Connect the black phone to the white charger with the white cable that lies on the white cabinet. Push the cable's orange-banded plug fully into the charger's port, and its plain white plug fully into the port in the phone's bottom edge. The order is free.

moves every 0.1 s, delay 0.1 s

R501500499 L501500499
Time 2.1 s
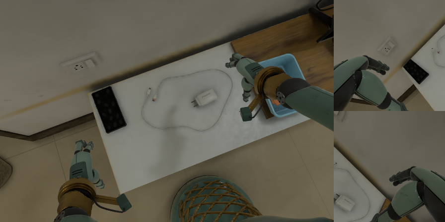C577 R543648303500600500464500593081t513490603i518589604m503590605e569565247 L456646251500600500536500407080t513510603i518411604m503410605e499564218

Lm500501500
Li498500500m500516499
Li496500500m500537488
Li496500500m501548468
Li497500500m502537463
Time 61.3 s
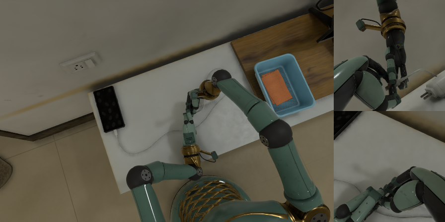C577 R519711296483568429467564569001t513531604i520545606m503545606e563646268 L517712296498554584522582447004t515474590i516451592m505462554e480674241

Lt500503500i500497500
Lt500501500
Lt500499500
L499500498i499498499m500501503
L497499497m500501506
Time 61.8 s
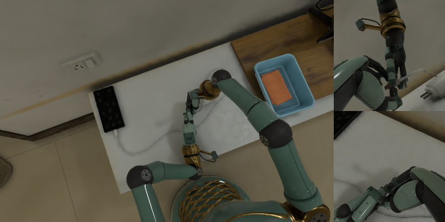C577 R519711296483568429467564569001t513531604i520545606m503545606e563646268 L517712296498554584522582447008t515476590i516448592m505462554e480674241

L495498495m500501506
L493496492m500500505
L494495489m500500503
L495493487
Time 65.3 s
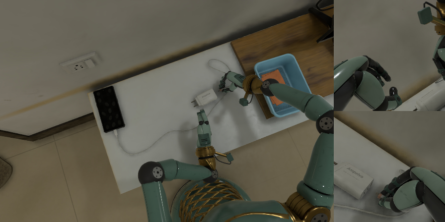C577 R551723323469594483453501588001t514531605i519544605m503544606e600649274 L528707294498554584522582447007t515475591i515447592m505464562e487673244

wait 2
Lt500500501i500499502m500500501
Lt500505507i499492509m499500508
Lt500519513i499479513m498488529
Lt500527513i501470511m498463541
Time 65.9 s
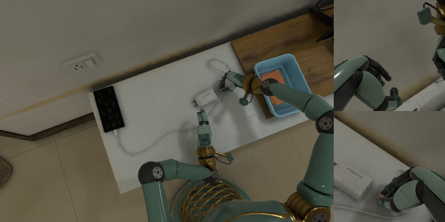C577 R551723323469594483453501588001t514531605i519544605m503544606e600649274 L528707294498554584522582447016t515480597i514438600m505464572e487673244

Rt502521491 Lt499527507i502476505m499450534
Lt498519501i504485500m499462517
Lt498511498i503494498m500478501
Lm500489499
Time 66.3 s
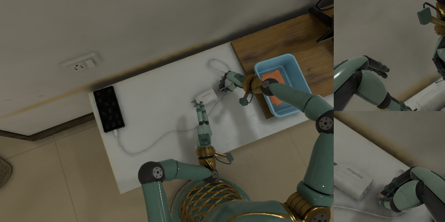C577 R551723323469594483453501588001t514531605i519545605m503544606e600649274 L528707294498554584522582447079t513508604i517413605m503417606e487673244

hold
hold
Lt500501500
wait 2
L500500501498501498500t500491501i500502500m500504500
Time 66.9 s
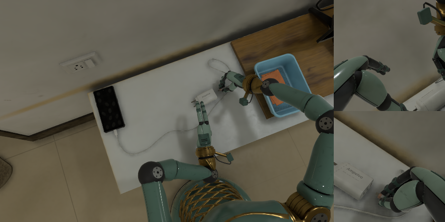C577 R551723323469594483453501588001t514531605i519545605m503544606e600649274 L528707294498554584522582447080t513511603i517414605m503410605e487673244

L499500503495501495500t500488501i500508500m500512500
L499501506492501491500t500492501
L498502508490502489500t500495500m500505500
L498501508489502488500m500503500e484499495
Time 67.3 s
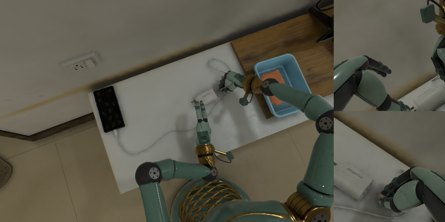C577 R551723323469594483453501588001t514531605i519545605m503544606e600649274 L528707296505562578529574439066t513501604i517423606m503421605e483671243

L498501508489502487500t500495500i500499500
Rt501521491m501492496 L498502509489502487500t500490501i500503501m500504500
L498501509489502488500t500499500i501500500m500501500
L498501508489502488500t500502500
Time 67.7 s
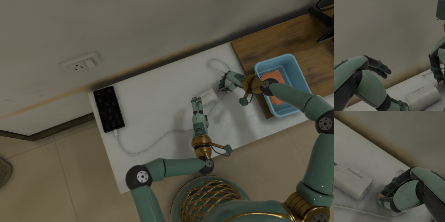C577 R551723323469594483453501588001t513531605i519545605m503544606e600649274 L528709300521572566540555427059t513495605i517423606m503423605e478670241

L498502508489502487500i500499499
L497503509489502487500
L497502509489503487500
L498502509489503487500
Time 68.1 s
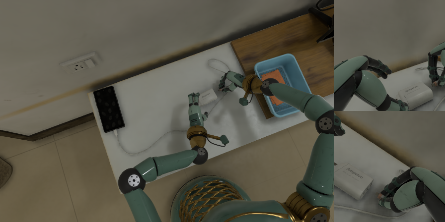C577 R551723323469594483453501588001t513531605i519545605m503545606e600649274 L528710304537577552546533418062t513498605i518423605m503423605e473669239

L498502508489502488500
L497502508489502488500
L498504509489502488500
L502512509492501491500
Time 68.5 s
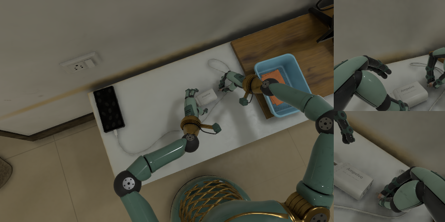C577 R551723323469594483453501588001t513531605i519545605m503545606e600649274 L527711308554576536547509412062t513498605i517423605m503423605e472668238

L506519509496500495500
L505519506
L503515503500500500500e506515502
L502511501
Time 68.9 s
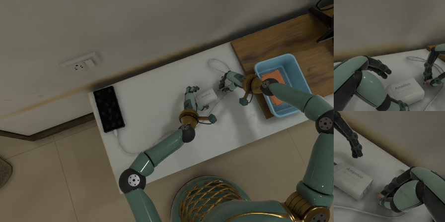C577 R551723323469594483453501588001t513531605i519545605m503545606e600649274 L530718311559574531547500412062t513498605i517423605m503423605e476673240

L501510499
L500510499
L500509499
hold
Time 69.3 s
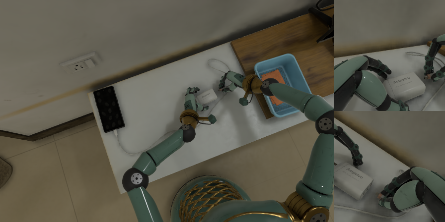C577 R551723323469594483453501588001t513531605i519545605m503545606e600649274 L530723312559574531547500412062t513498605i517423605m503423605e477676240

L499501499
hold
Lt500496500i500506500m500505500
hold
L500500499t500496500i500506500m500505500
